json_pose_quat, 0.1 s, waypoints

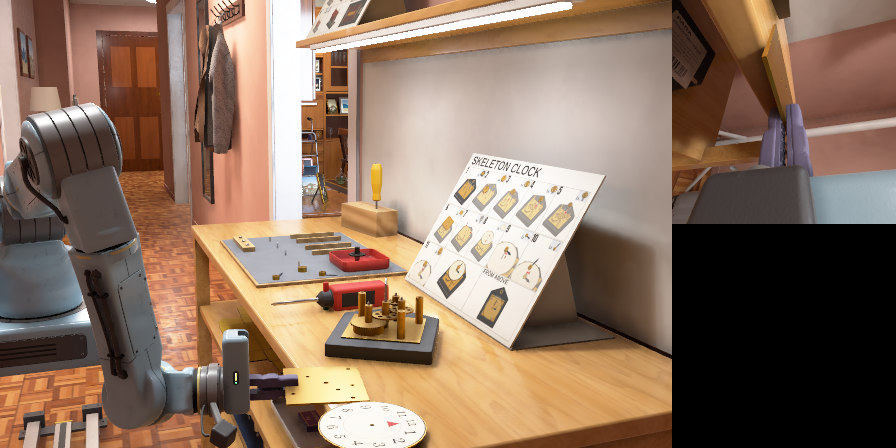R 398 -413 0, 98 -22 0, 0 1 100, 3. Base. Camera 171 -1254 387, 32 93 -19, 94 -33 0
{"arm": {"position": [0.398, -0.413, 0.000], "rotation": [0.553, 0.550, 0.445, 0.440], "gripper": 0.003}, "base": [0.000, 0.000, 0.000]}

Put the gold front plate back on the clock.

{"arm": {"position": [0.398, -0.413, 0.004], "rotation": [0.552, 0.551, 0.446, 0.439], "gripper": 0.000}}
